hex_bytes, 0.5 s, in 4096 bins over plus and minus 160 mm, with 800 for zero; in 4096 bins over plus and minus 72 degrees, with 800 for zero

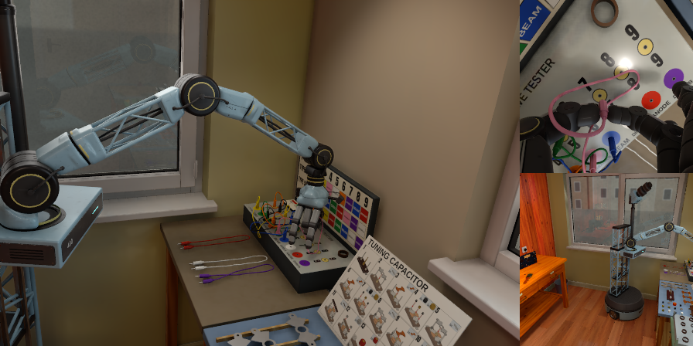R 238 741 1416, 2 99 -11, -48 -9 -87, 6, tips 0 -19 158, 30 94 176, 0 10 160, -30 94 176. Base. Camera 1631, 3 35 94, 100 -8 0

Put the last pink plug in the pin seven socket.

7F87ED863806803801FFF800800800800800800800800800800800800800800800
